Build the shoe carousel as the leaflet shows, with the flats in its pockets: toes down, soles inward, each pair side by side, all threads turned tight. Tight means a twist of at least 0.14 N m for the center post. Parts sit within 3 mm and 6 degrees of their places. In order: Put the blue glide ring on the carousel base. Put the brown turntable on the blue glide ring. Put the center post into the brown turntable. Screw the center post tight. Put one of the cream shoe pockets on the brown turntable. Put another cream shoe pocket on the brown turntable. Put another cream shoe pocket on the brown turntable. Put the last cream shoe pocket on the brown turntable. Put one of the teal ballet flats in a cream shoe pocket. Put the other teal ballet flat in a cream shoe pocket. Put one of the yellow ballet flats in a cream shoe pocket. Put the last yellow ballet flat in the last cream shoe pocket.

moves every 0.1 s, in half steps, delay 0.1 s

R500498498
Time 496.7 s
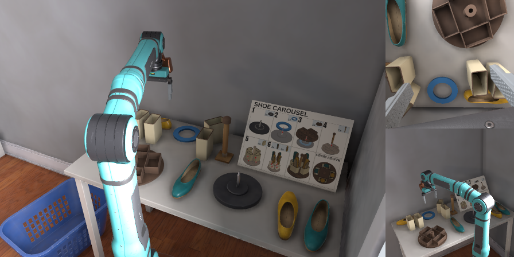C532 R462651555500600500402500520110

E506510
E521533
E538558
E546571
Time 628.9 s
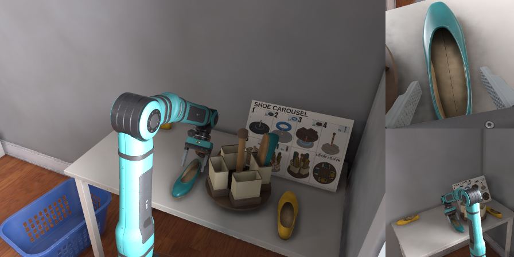C532 R500722521472575440409500542084

hold
hold
hold
hold
R499498498502500499460
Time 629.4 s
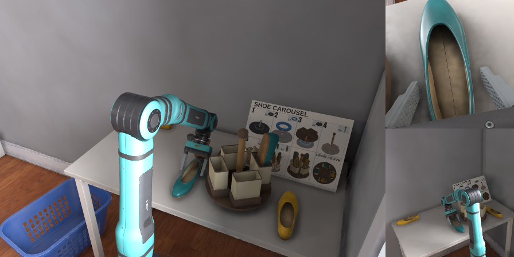C532 R499725520472575441409500542084

hold
hold
R498498501500500500500
hold
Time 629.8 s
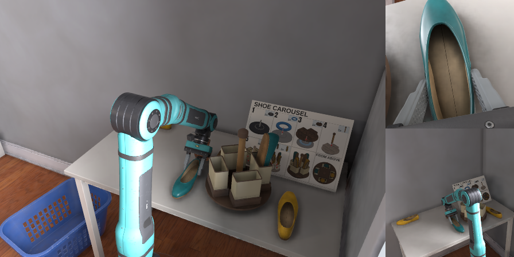C532 R499725520472576441409500542058

hold
R499498498
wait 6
R499476498
R499452498503500501500
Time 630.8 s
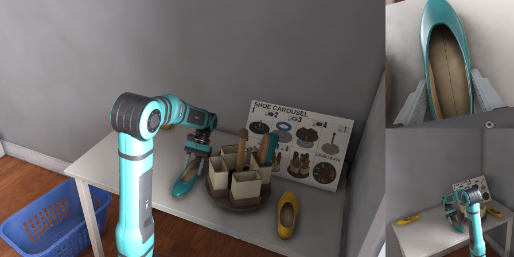C532 R499725520472576441409500542057

R501416497512498503500
R502390495525496506500
R508370488538494506500
R513362476547492507500
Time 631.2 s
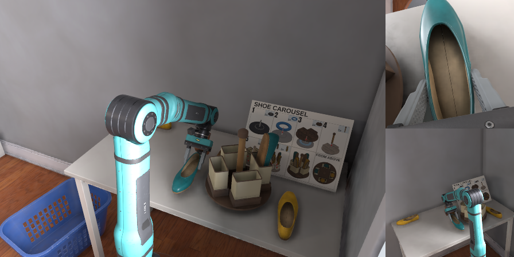C532 R500714520472579445409496541057

R522364460553490507500
R527368445559488506500
R531376432563488503500
R534380422566486502500
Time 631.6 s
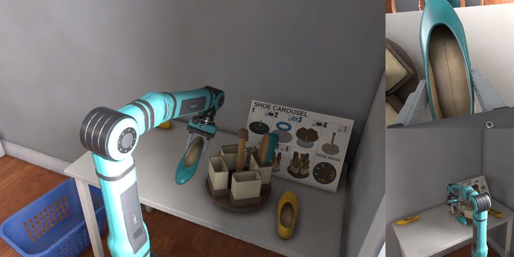C532 R503692515471590469408481533057

R533386420566484498500
R532386421567484494500
R534392425564484492500
R537396429561486490500
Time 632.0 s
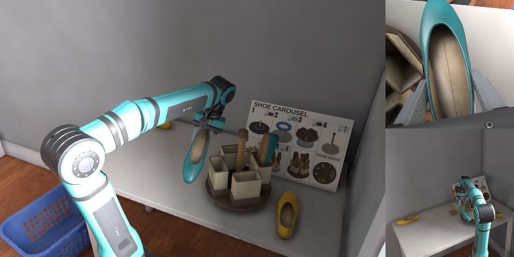C532 R509673502472596503405472516057

R545402434557488489500
R556410438553488486500
R564416440552490485500
R579426443550490485500
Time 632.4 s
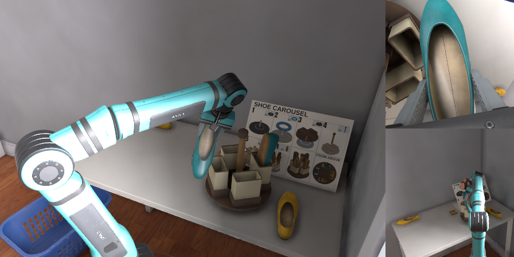C532 R516656491476591534403475499057

R591434446549492484500
R606444448547492484500
R620454448546494481500
R619472450541494481500
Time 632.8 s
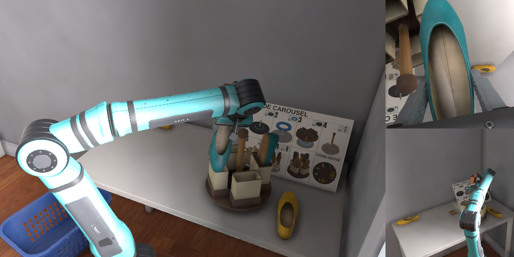C532 R529645482481580558402486488057

R607496457535496485500
R577516472524498490500
R545532483515500494500
R517530493507500497500
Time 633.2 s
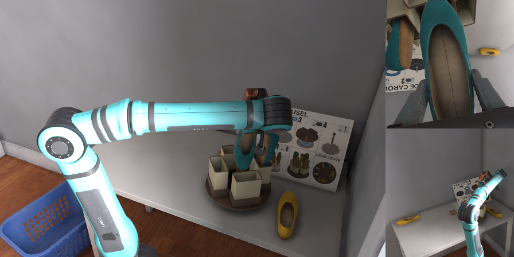C532 R548643475486567573401498483057

hold
hold
hold
hold
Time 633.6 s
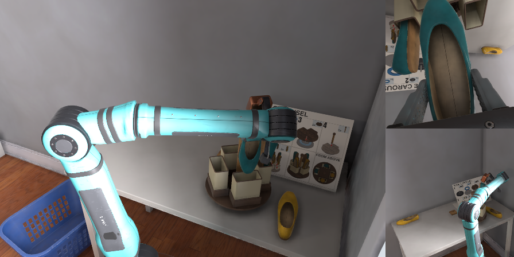C532 R550647475487565575401500483057

R498498498
R498502498500500498500
R498506498
R498508498
R498510498
R498512498
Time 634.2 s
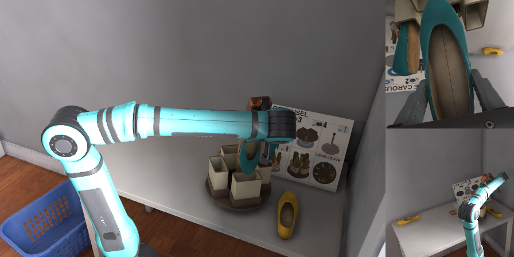C532 R550648475487565575401500483057

R498514498
R498514500
R498512500
R498512498
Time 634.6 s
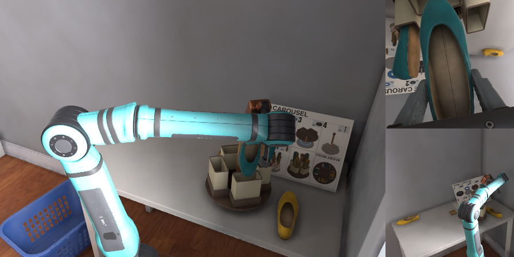C532 R550651475488565575401500483057

R498512498
R498512498
R498510498
hold
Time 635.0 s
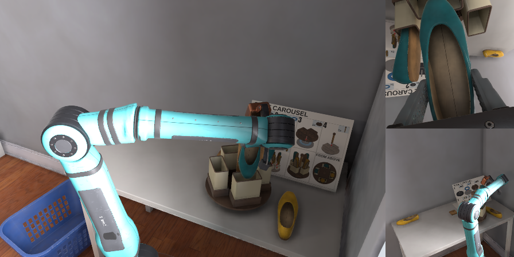C532 R550653475488565575401500483057

hold
hold
hold
R498514500
R498530500
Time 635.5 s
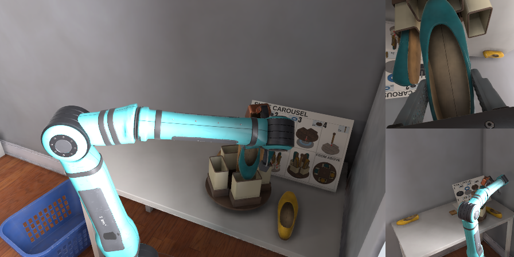C532 R550654475487565575401500483057

R498552500
R499562496502500500500
R499570492506500501500
R500568486508500501500
